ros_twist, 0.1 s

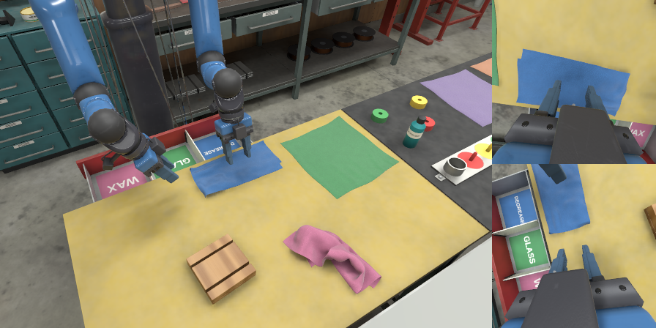R 537 -93 913, 4 47 -88, 100 -8 0, 32. L 543 111 884, 24 0 -97, 1 -100 0, 49. Base. Camera 1144 -189 1564, -60 33 -73, 47 88 0

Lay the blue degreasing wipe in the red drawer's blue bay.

right_twist: {linear: {x: 0.000, y: 0.000, z: 0.000}, angular: {x: 0.00, y: 0.00, z: 0.00}}
right_gripper: {position: 0.032}
left_twist: {linear: {x: -0.037, y: -0.008, z: -0.125}, angular: {x: 0.00, y: 0.00, z: 0.00}}
left_gripper: {position: 0.049}
cmd_vel: {linear: {x: 0.000, y: 0.000}, angular: {z: 0.00}}
